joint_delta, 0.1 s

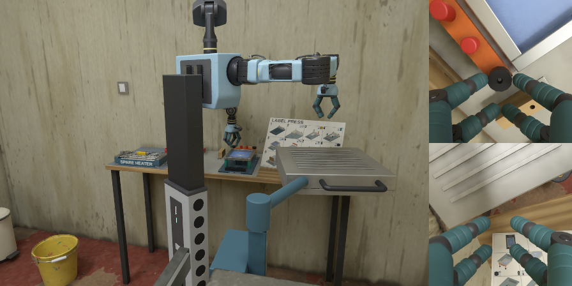R joints 88 88 -83 118 -87 95 99, 387 -386 1216, 0 0 -100, -35 94 0, 21, tips 19 -18 131, 19 18 131, -19 18 131, -19 -18 131. L joints 80 53 -122 97 -103 52 -131, 422 281 947, 0 0 -100, -100 2 0, 25, tips 19 20 130, 19 -21 131, -19 -8 127, -19 9 127. Torso joints 919. Base. Camera -789 -1119 1426, 59 77 -25, 79 -61 -2

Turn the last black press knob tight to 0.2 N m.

R499500499500499498500499t500501500i500500500m500500500r500501500 L490513508520481506817509t500505501i500496500m500487503r500512503 T501 B500500500
